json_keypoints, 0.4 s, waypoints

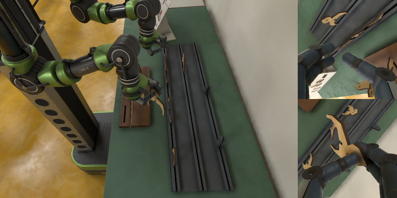R 427 -231 257, 44 30 -85, 50 70 51, 0, tips 0 8 135, 12 21 151, -12 22 150. L 458 68 224, 36 37 -86, -63 -58 -52, 11, tips 0 0 141, 12 -28 147, -12 -28 147. Base. Camera 451 -653 810, -6 59 -80, 100 0 -7
{"right": {"points": [373.8, -267.0, 358.4, 422.1, -238.3, 251.9, 432.0, -224.3, 262.1], "thumb": [0.0, 8.5, 135.1], "index": [11.5, 21.4, 150.7], "middle": [-11.5, 21.7, 150.5]}, "left": {"points": [414.2, 23.3, 326.4, 447.8, 58.9, 215.8, 467.3, 77.0, 231.9], "thumb": [0.0, 0.4, 141.0], "index": [11.5, -27.9, 146.9], "middle": [-11.5, -27.7, 147.1]}, "base": [0.0, 0.0, 0.000]}

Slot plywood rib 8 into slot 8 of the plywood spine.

{"right": {"points": [315.8, -171.4, 383.0, 340.7, -122.6, 275.8, 342.1, -105.3, 285.8], "thumb": [0.0, 11.1, 133.6], "index": [11.5, 13.1, 148.7], "middle": [-11.5, 14.2, 148.6]}, "left": {"points": [486.5, 118.7, 287.5, 532.0, 130.2, 176.0, 558.6, 135.9, 191.8], "thumb": [0.0, 0.5, 141.2], "index": [11.5, -27.8, 147.1], "middle": [-11.5, -27.8, 147.1]}, "base": [0.0, -0.1, 0.000]}
